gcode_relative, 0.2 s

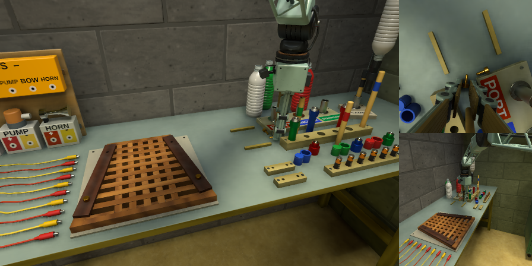R 749 -796 26, 1 0 -100, 88 -48 1, 18. Base. Camera 152 -356 429, 84 -23 -50, -27 -96 -2

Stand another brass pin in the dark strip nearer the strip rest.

G91 G1 X0.1 Y1.0 Z-0.3 A0.1 B0.5 C0.0 S0.0
